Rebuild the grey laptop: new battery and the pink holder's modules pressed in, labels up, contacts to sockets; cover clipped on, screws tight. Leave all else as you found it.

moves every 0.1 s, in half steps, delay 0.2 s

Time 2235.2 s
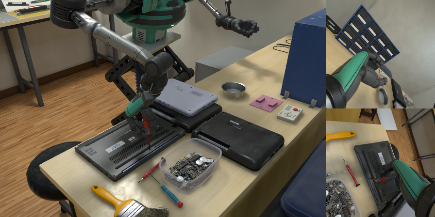C531 R485625424530595505407528523010t515532624i523558625m506556624r490544556l478542550e432544463 L590594575479500402402500521042t515482624i523425626m506425625r490460566l479461560e535562691

R500504503502540501500
R502504501502540501500
R502504501500538500500
R502504501500538500500
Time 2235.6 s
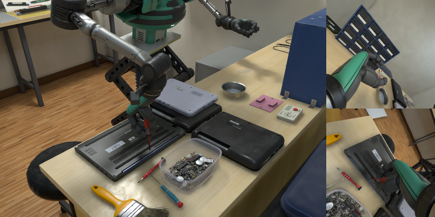C531 R486625424530595497417528548010t515532624i523558625m506556624r490544556l478542550e432544462 L590594575479500402402500521042t515482624i523425626m506425625r490460566l479461560e535562691

R502504501502538501500
R502504501502536501500
R500504500500524500500
hold
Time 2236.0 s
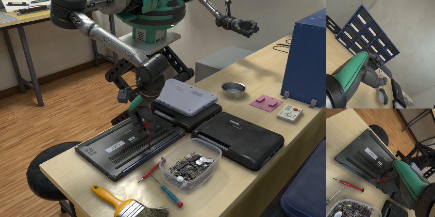C531 R486625424528595489433528569010t515532624i523558625m506556624r490544556l478542550e432544463 L590594575479500402402500521042t515482624i523425626m506425625r490460566l479461560e535562691

Rt502516495m500495498
hold
R500504500502502501500
R500504500502516501500
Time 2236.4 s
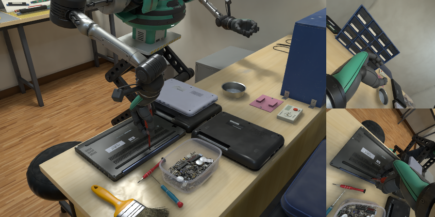C531 R486625424527595486441528575010t515533624i523558625m506556624r490544556l478542550e432543463 L590594575479500402402500521042t515482624i523425626m506425625r490460566l479461560e535562691

R502506501500530500500
R502506501500536500500
R502506501500538500500
R501506498503538500500
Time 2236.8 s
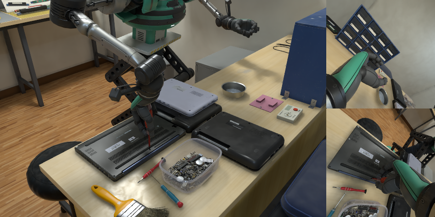C531 R486625424525595483449528581010t515533624i523558625m506556624r490544556l478542550e432543463 L590595575479500402402500521042t515482624i523425626m506425625r490460566l479461560e535562691

R500506500503538500500
R502506501502538501500
R502506501500538500500
R503506500500538500500e495496503
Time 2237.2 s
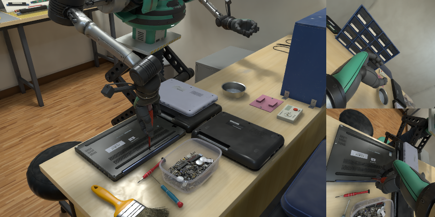C531 R486625424520595477473527592010t515533624i523558625m506556624r490544556l478542550e431541463 L590595575479500402402500521042t515482624i523425626m506425625r490460566l479461560e535562691

R503506500502538501500
R503506500502538501500
R500506500501538498500
R500506500501538498500
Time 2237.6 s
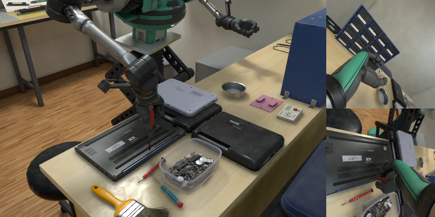C531 R487625424512595473499528596010t515533624i523558625m506556624r490544556l478542550e430540464 L590595575478500402402500522042t515482624i523425626m506425625r490460566l479461560e535562691

R500506500502536501500
R500506500502524501500
hold
hold
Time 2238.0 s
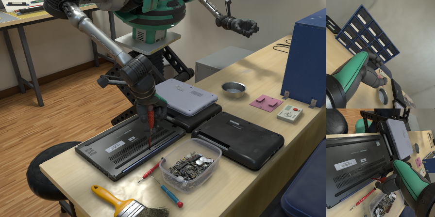C531 R487625423505595470525528593010t515532624i523558625m506556624r490544556l478542550e429537465 L590594575478500402402500522042t515482624i523425626m506425625r490460566l479461560e535562691

R500506500500516500500
R501506498500530500500
R501506498503538500500m500496499
R501506498503538500500
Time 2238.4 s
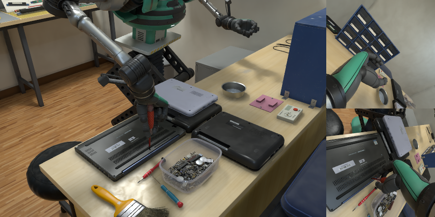C531 R487625423502595470532528591010t515533624i523558625m506556624r490544556l478542550e428536466 L590595575479500402402500521042t515482624i523425626m506425625r490460566l479461560e535562691

R501504498502538501500
R501504498500538500500
R501506498500540500500e492492507
R500504497501540498500
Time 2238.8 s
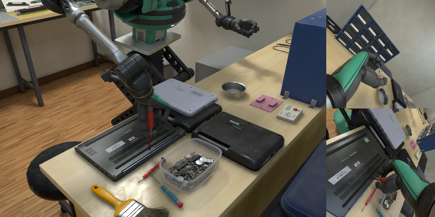C531 R487625423494595471555528579010t515533624i523558625m506556625r490544556l478542550e428533467 L590595575479500402402500521042t515482624i523425626m506425625r490460566l479461560e535562691

R500504497501538498500
R500506497500538500500
R501506498502538501500
R501506498502538501500
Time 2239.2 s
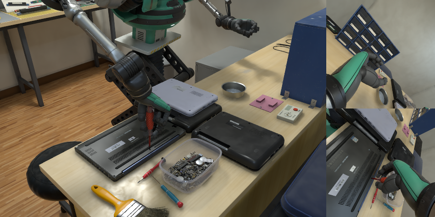C531 R487625423487595473575527560010t515533624i523558625m506556625r490544556l478542550e426531468 L590594575479500402402500521042t515482624i523425626m506425625r490460566l479461560e535562691

R500506497500538500500
R498506499500536500500
R498506499501522498500
hold
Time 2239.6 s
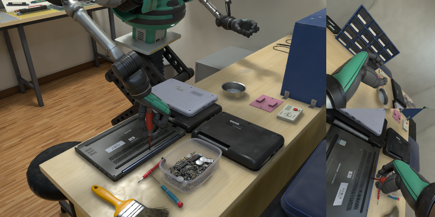C531 R487625422479595478588528537010t515533624i523558625m506556625r490544556l478542550e426528469 L590594575479500402402500521042t515482624i523425626m506425625r490460566l479461560e535562691

R499506502500502500500
R499506502
hold
R498504499
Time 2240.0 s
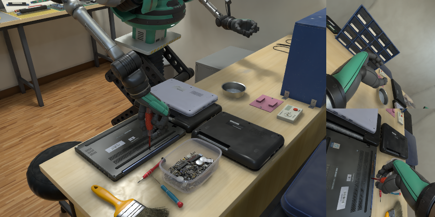C531 R487625422478595480592527529010t515533624i523558625m506556625r490544556l478542550e426526469 L590594575479500402402500521042t515482624i523425626m506425625r490460566l479461560e535562691

R498494499
R499482502502492501500
R497482503500456500500
R496492505500414500500
R496500502500394500500
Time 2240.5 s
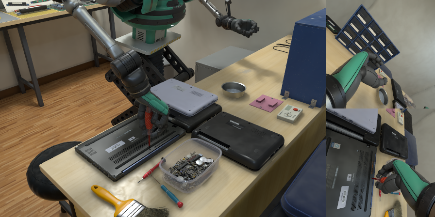C531 R487624422478595480591528530010t515533624i523558625m506556625r490544556l478542550e426526470 L590594575478500402402500522042t515482624i523425626m506425625r490460566l479461560e535562691

R496500499500390500500t500515495
R494500498500388500500
R493500499500388500500
R493500499499390502500
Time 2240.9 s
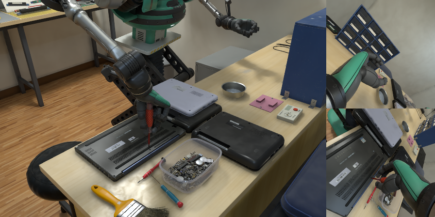C531 R487623422496595470551528582010t515533624i523558625m506556625r490544556l478542550e427533467 L590594575479500402402500521042t515482624i523425626m506425625r490460566l479461560e535562691

R493500497499390502500
R493500497499388502500
R494500495499388502500
R494500495497390500500
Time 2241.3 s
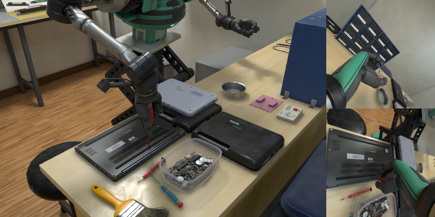C531 R486623422519595477476527593010t515533624i523558625m506556625r490544556l478542550e431541464 L590594575479500402402500521042t515482624i523425626m506425625r490460566l479461560e535562691

R497500495497390500500
R497498495497390500500
R499498494497390500500
R499498494497390500500
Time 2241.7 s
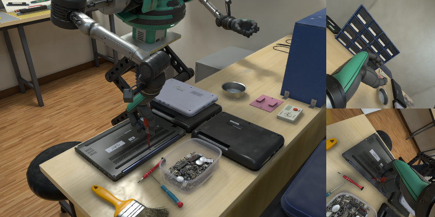C531 R486623422531595498416528547010t515533624i523558625m506556625r490544556l478542550e432544462 L590594575479500402402500521042t515482624i523425626m506425625r490460566l479461560e535562691

R501500496499390502500e488480508
R501500496500390500500
R503500497498388499500
R503500497498388499500
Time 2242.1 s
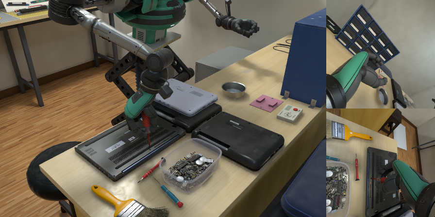C531 R485623422523595520408528472010t515533624i523558625m506556625r490544556l478542550e431541463 L590595575479500402402500521042t515482624i523425626m506425625r490460566l479461560e535562691

R504498501498390499500e481460521
R504498501498390499500
R504500501500390497500
R504502501500390497500
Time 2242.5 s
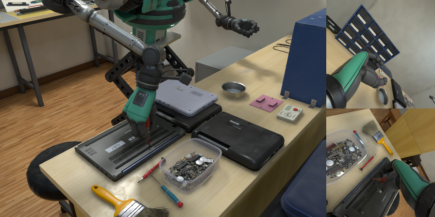C531 R485623421501595531458529414010t515533624i523558625m506556625r490544556l478542550e428533467 L590594575478500402402500522042t515482624i523425626m506425625r490460566l479461560e535562691

R506500502500398497500
R503500503498436499500
R500500500498476499500
hold
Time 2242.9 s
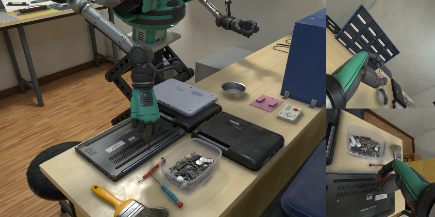C531 R485623421479595524532530410010t515533624i523558625m506556625r490544556l478542550e425526471 L590594575478500402402500522042t515482624i523425626m506425625r490460566l479461560e535562691

hold
R501502498
R504508498
R504510498
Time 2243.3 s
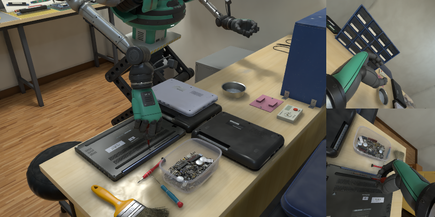C531 R485623421477595521541529414010t515533624i523558625m506556625r490544556l478542550e425525471 L590595575479500402402500521042t515482624i523425626m506425625r490460566l479461560e535562691

R501508498
hold
hold
R499498502
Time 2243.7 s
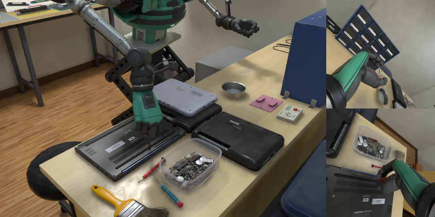C531 R486625421477595521541529414010t515533624i523558625m506556625r490544556l478542550e425526470 L590595575479500402402500521042t515482624i523425626m506425625r490460566l479461560e535562691

hold
R500496500
R500498500
R500500500
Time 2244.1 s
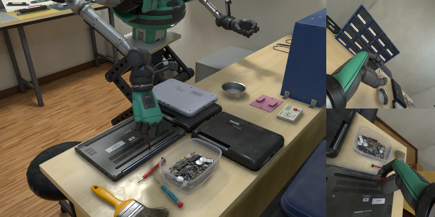C531 R486625421477595521541529414010t515533624i523558625m506556625r490544556l478542550e425526470 L590595575479500402402500521042t515482624i523425626m506425625r490460566l479461560e535562691

R499502502
R500502500
hold
hold
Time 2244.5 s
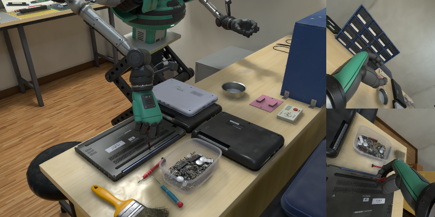C531 R486625421477595521541529413010t515533624i523558625m506556625r490544556l478542550e425526470 L590594575479500402402500521042t515482624i523425626m506425625r490460566l479461560e535562691

Rt499515496m500495498
R499500502500502500500
R499502502500516500500
R497502500500530500500
R497504500500536500500
R497504500502538501500
R497506500503538500500
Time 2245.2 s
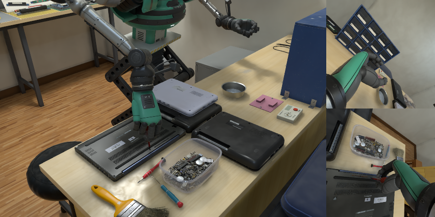C531 R486625421480595523531529409010t515533624i523558625m506556625r490544556l478542550e425526470 L590595575479500402402500521042t515482624i523425626m506425625r490460566l479461560e535562691

R497506500501538498500
R496506502500538500500
R496506502502538501500
R497506500502538501500
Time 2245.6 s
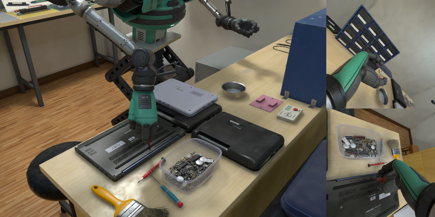C531 R485625421488595528506529404010t515532624i523558625m506556625r490544556l478542550e426528469 L590595575479500402402500521042t515482624i523425626m506425625r490460566l479461560e535562691

R499506502502538501500
R497506503502538501500
R497506503500538500500
R497506503500538500500
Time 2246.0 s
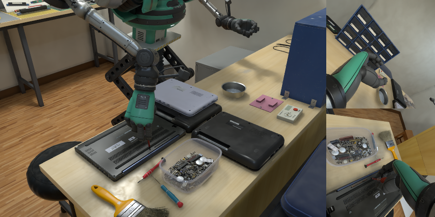C531 R485625422495595531480529407010t515532624i523558625m506556625r490544556l478542550e427530468 L590595575479500402402500521042t515482624i523425626m506425625r490460566l479461560e535562691

R499506502502536501500
R499506502502524501500
hold
hold
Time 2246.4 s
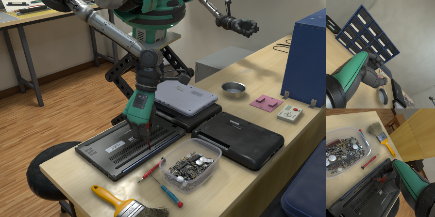C531 R485625422503595530458529414010t515532624i523558625m506556625r490544556l478542550e428533467 L590595575479500402402500521042t515482624i523425626m506425625r490460566l479461560e535562691

R499506502500516500500
R499506502500530500500
R499506502502536501500
R499506502502538501500
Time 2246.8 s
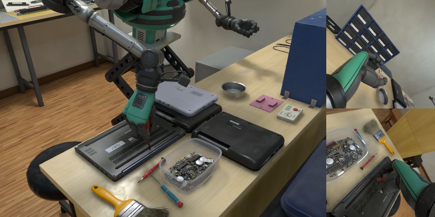C531 R485625422506595530448529419010t515532624i523558625m506556625r490544556l478542550e428533466 L590595575479500402402500521042t515482624i523425626m506425625r490460566l479461560e535562691

R499506502502538501500
R497506503500538500500
R497506503500538500500
R500506503500538500500
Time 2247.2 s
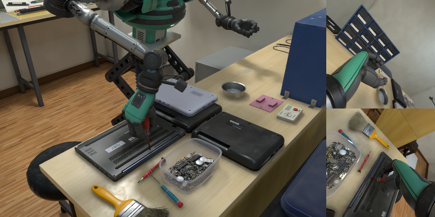C531 R485625423514595528429529436010t515532624i523558625m506556625r490544556l478542550e429536465 L590595575479500402402500521042t515482624i523425626m506425625r490460566l479461560e535562691

R500506503502540501500
R500506503502540501500
R500506503501538498500
R500506503501538498500
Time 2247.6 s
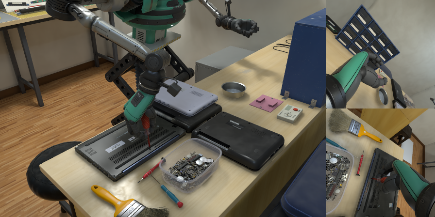C531 R485625423521595523414529458010t515532624i523558625m506556625r490544556l478542550e430539464 L590594575479500402402500521042t515482624i523425626m506425625r490460566l479461560e535562691

R500506503502538501500t501515495
R500506503502536501500
R499506502500522500500
R500506500
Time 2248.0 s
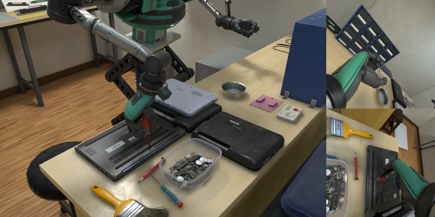C531 R485625423526595516406529484010t515532624i523558625m506556625r490544556l478542550e431541463 L590594575479500402402500521042t515482624i523425626m506425625r490460566l479461560e535562691

R500506500
hold
R500506500502504501500
R500506500502516501500
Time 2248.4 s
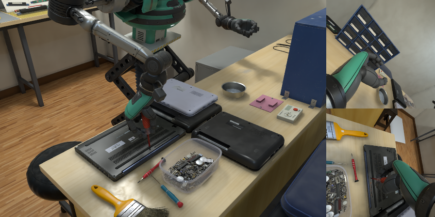C531 R485625424528595513405529493010t515532624i523558625m506556625r490544556l478542550e431541463 L590594575479500402402500521042t515482624i523425626m506425625r490460566l479461560e535562691

R500506503500530500500
R500506503500536500500
R500506503502538501500
R502506501502538501500
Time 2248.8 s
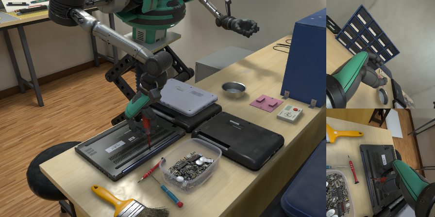C531 R485625424530595509405529507010t515532624i523558625m506556625r490544556l478542550e431542463 L590595575479500402402500521042t515482624i523425626m506425625r490460566l479461560e535562691

R502506501500538500500
R502506501500538500500
R502506501500538500500
R502506501503538500500
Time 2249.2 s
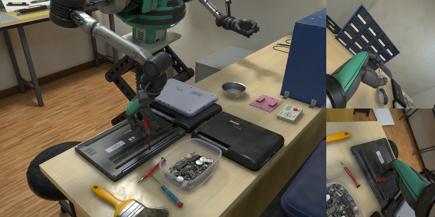C531 R486625424531595501410529532010t515532624i523558625m506556625r490544556l478542550e432543463 L590595575479500402402500521042t515482624i523425626m506425625r490460566l479461560e535562691

R502506501503540500500
R502506501500540500500
R502506501500538500500
R502506501502538501500
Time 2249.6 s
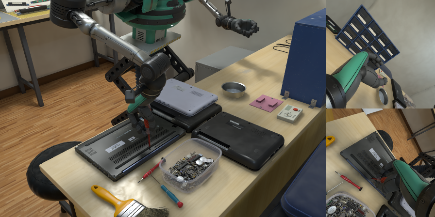C531 R486625424530595493423529556009t515532624i523558625m506556625r490544556l478542550e432543463 L590595575479500402402500521042t515482624i523425626m506425625r490460566l479461560e535562691

R503506500502536501500
R501506498500522500500
hold
R498506499500502500500
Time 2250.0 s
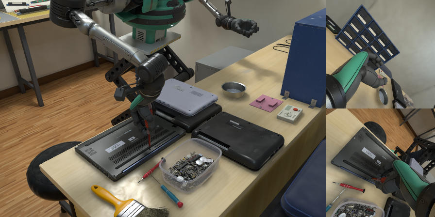C531 R486625424527595485439529574009t515533624i523558625m506556625r490544556l478542550e432543463 L590595575479500402402500521042t515482624i523425626m506425625r490460566l479461560e535562691

hold
R498506499500502500500
R500506500500516500500i499491497
R502506501500530500500
R503506500502536501500
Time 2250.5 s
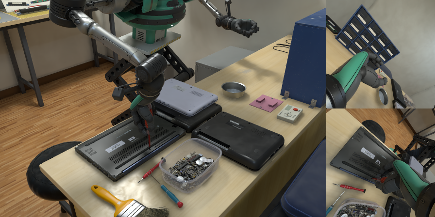C531 R486625424527595484441529575009t515532624i523558625m506556625r490544556l478542550e431542463 L590595575479500402402500521042t515482624i523425626m506425625r490460566l479461560e535562691

R501506498502538501500
R501506498500538500500
R501508498500538500500
R503508500501538498500e496502502
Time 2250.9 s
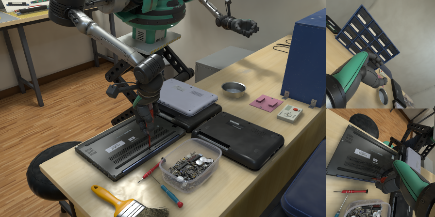C531 R487625424522595479460529587009t515533624i524557625m506556625r490544556l478542550e431542463 L590595575479500402402500521042t515482624i523425626m506425625r490460566l479461560e535562691

R501506498503540500500
R501506498502540501500
R501506498500538500500
R501506498500538500500
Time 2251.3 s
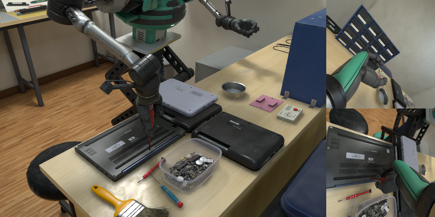C531 R487625424515595473486529595009t515532624i524557625m506556625r490544556l478542550e430541464 L590595575478500402402500522042t515482624i523425626m506425625r490460566l479461560e535562691

R501506498500538500500
R501506498500538500500
R501506498501536498500
R500506500503524500500
